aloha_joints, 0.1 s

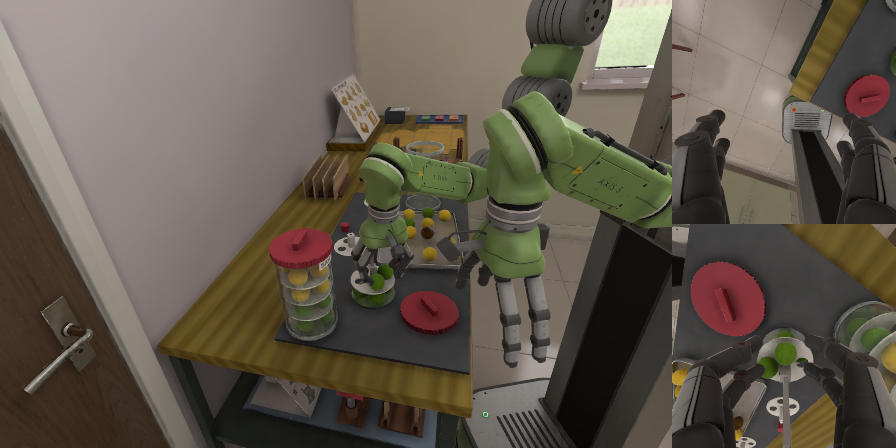R joints -22 18 8 89 108 154 127, 502 -58 128, 2 -12 -99, 99 12 0, 46, tips 18 -31 147, 18 31 146, -18 31 146, -18 -31 146. L joints 4 -44 94 68 105 165 -169, 403 223 245, 0 0 -100, 0 -100 0, 126, tips 18 74 147, 18 -74 147, -18 -74 147, -18 74 147. Torso joints 840. Base. Camera 646 591 632, -7 -87 -50, -99 13 -8
[0.077, -0.763, 1.636, 1.190, 1.835, 2.872, -2.954, 1.00, 0.018, 0.074, 0.147, 0.018, -0.074, 0.147, -0.018, -0.074, 0.147, -0.018, 0.074, 0.147, -0.387, 0.306, 0.131, 1.546, 1.877, 2.682, 2.222, 0.36, 0.018, -0.031, 0.147, 0.018, 0.031, 0.146, -0.018, 0.031, 0.146, -0.018, -0.031, 0.146, 0.840, 0.000, 0.000, 0.000]

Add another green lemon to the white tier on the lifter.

[0.076, -0.767, 1.638, 1.193, 1.834, 2.873, -2.954, 1.00, 0.018, 0.074, 0.147, 0.018, -0.074, 0.147, -0.018, -0.074, 0.147, -0.018, 0.074, 0.147, -0.384, 0.206, 0.222, 1.583, 1.803, 2.753, 1.961, 0.36, 0.018, -0.032, 0.146, 0.018, 0.031, 0.146, -0.018, 0.031, 0.146, -0.018, -0.031, 0.146, 0.840, 0.000, 0.000, 0.000]
